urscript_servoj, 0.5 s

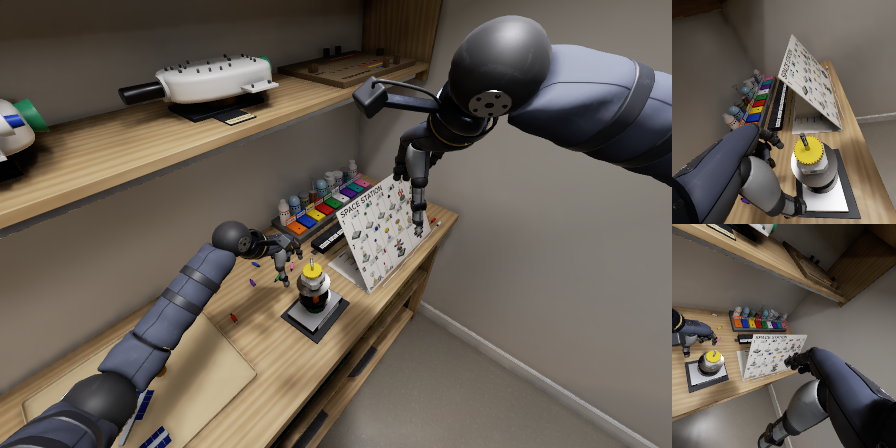R joints 106 42 -76 117 -104 97 -108, 493 -130 527, 0 0 -100, 100 0 0, 96, tips 15 -12 123, 21 106 124, 4 106 125, -13 107 122, -28 104 102. L joints 37 21 -33 86 41 -68 18, 616 92 213, -8 -25 -96, -95 31 0, 54, tips 15 1 124, 15 -92 126, 6 -43 74, -10 -40 66, -22 -40 59. Torso joints 876. Base. Head -2 41. Camera 135 -3 776, 76 -3 -65, -3 -100 0
servoj([1.8420, 0.7367, -1.3207, 2.0471, -1.8189, 1.6879, -1.8801]) # right
rq_move(0) # right
set_thumb([0.015, -0.012, 0.123]) # right
set_index([0.021, 0.106, 0.124]) # right
set_middle([0.004, 0.106, 0.125]) # right
set_ring([-0.013, 0.107, 0.122]) # right
set_little([-0.028, 0.104, 0.102]) # right
servoj([0.6526, 0.3650, -0.5832, 1.5094, 0.7176, -1.1904, 0.3173]) # left
rq_move(112) # left
set_thumb([0.015, 0.001, 0.124]) # left
set_index([0.015, -0.092, 0.126]) # left
set_middle([0.006, -0.043, 0.074]) # left
set_ring([-0.010, -0.040, 0.066]) # left
set_little([-0.022, -0.040, 0.059]) # left
set_torso([0.876])
set_base([0.000, 0.000, 0.0000])
set_head([-0.0343, 0.7103])

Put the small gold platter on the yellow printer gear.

servoj([1.8427, 0.7353, -1.3209, 2.0470, -1.8191, 1.6889, -1.8793]) # right
servoj([0.3860, 0.4887, -0.4162, 1.6943, 0.4070, -1.1671, 0.7637]) # left
rq_move(178) # left
set_thumb([0.016, -0.018, 0.107]) # left
set_index([0.016, -0.078, 0.108]) # left
set_little([-0.022, -0.040, 0.058]) # left
set_base([0.000, 0.000, 0.0003])
